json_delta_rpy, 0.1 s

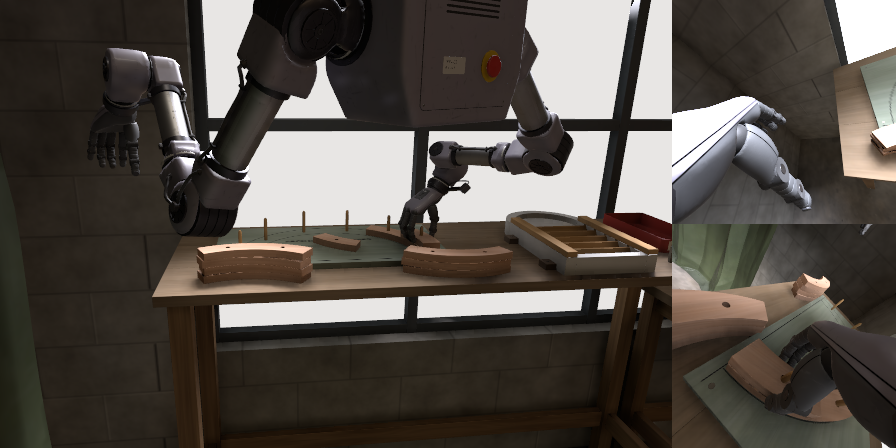R 348 -411 39, 0 -1 -100, 25 97 -1, 47, tips 15 11 125, 23 73 126, 5 73 125, -13 73 122, -32 66 110. L 530 328 292, 0 0 -100, -100 0 0, 96, tips 15 12 123, 26 -105 124, 5 -106 125, -16 -106 122, -40 -102 103. Base. Camera -592 664 493, 74 -60 -29, -63 -78 1

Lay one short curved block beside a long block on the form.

{"right": {"position": {"x": 0.3, "y": -0.3, "z": -0.6}, "rotation": {"roll": 0.2, "pitch": 0.1, "yaw": 0.0}, "grip": 0.50, "thumb": {"thumb_x": 0.0, "thumb_y": -1.0, "thumb_z": 0.0}, "index": {"index_x": 0.1, "index_y": 1.1, "index_z": 0.2}, "middle": {"middle_x": 0.0, "middle_y": 0.9, "middle_z": 0.2}, "ring": {"ring_x": -0.1, "ring_y": 1.0, "ring_z": 0.1}, "little": {"little_x": 0.0, "little_y": 1.0, "little_z": 0.0}}}
